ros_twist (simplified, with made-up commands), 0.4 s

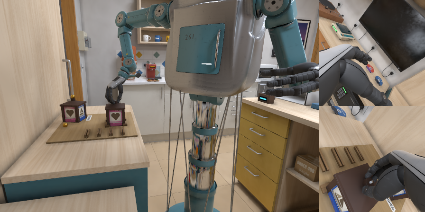R 208 -433 136, 3 0 -100, 98 -18 3, 15, tips 14 30 124, 24 60 124, 6 61 124. L 326 309 326, 29 -95 -15, -94 -31 16, 96, tips 15 12 123, 21 -106 124, 4 -106 125. Base. Camera 834 395 375, -75 -62 -25, -64 77 1

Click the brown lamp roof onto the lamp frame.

right_twist: {linear: {x: 0.005, y: -0.002, z: 0.034}, angular: {x: -0.01, y: -0.03, z: -0.01}}
right_gripper: {position: 0.000}
right_thumb: {thumb_x: 0.000, thumb_y: 0.002, thumb_z: 0.000}
right_index: {index_x: 0.000, index_y: 0.000, index_z: 0.000}
right_middle: {middle_x: 0.000, middle_y: 0.000, middle_z: 0.000}
left_twist: {linear: {x: 0.000, y: 0.000, z: 0.000}, angular: {x: 0.00, y: 0.00, z: 0.00}}
left_gripper: {position: 0.096}
left_thumb: {thumb_x: 0.000, thumb_y: 0.000, thumb_z: 0.000}
left_index: {index_x: 0.000, index_y: 0.000, index_z: 0.000}
left_middle: {middle_x: 0.000, middle_y: 0.000, middle_z: 0.000}
cmd_vel: {linear: {x: 0.000, y: 0.000}, angular: {z: 0.000}}
